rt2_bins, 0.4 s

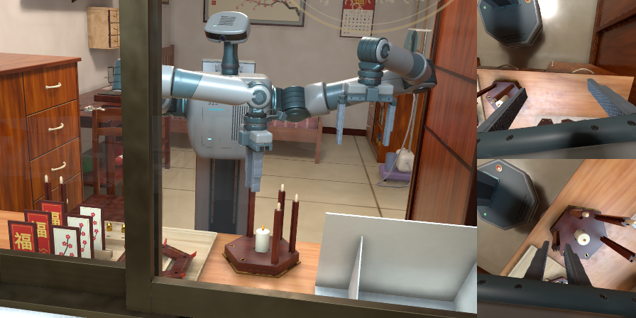R 507 60 193, 0 0 -100, 95 32 0, 32. L 463 379 322, 0 0 -100, 0 100 0, 128. Base. Camera 1818 -69 655, -96 6 -28, 5 100 4

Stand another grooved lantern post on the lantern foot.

0 124 64 144 128 128 76 192 128 128 128 128 128 128 0 128 128 128
